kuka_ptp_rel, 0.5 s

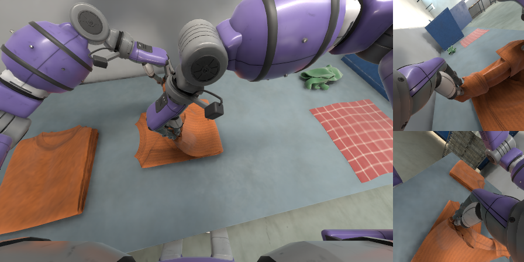R joints 118 24 -99 124 91 -53 -3, 305 65 992, 3 -14 -99, -20 97 -14, 0, tips 12 39 125, 21 48 125, 3 53 127, -12 48 122. L joints 80 46 -51 96 98 -67 -41, 508 107 993, 3 -17 -98, -20 96 -17, 0, tips 14 -35 125, 21 -51 125, 5 -50 126, -12 -47 122. Torso joints 454. Base. Head 0 62. Camera 140 0 1321, 47 0 -88, 0 -100 0

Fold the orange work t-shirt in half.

R: PTP_REL {A1 -5.49, A2 -10.57, A3 -4.50, A4 -6.84, A5 -9.46, A6 1.93, A7 6.08}
L: PTP_REL {A1 -8.40, A2 5.02, A3 1.37, A4 -3.50, A5 5.92, A6 3.89, A7 -13.31}
L: GRIP(0.2)
